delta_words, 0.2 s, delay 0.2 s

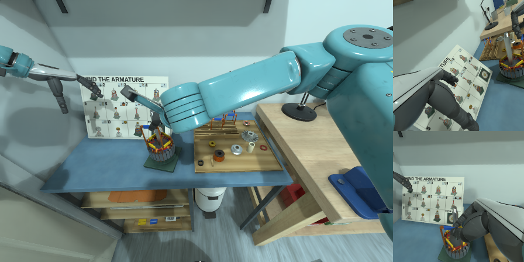R -134 259 313, -65 75 11, 21 4 98, 0, tips 15 38 124, 16 53 126, 7 45 63. L -402 234 414, 15 99 -2, -57 7 -82, 96, tips 15 12 123, 21 -106 124, 4 -106 125. Base. Head -12 42. Camera 1301, 0 67 74, 100 0 0

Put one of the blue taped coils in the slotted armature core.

R right 1 down 2 near 1 tipaway 2 cw 1 tipleft 1t501507498i501492497m500500500 L right 0 B500500500
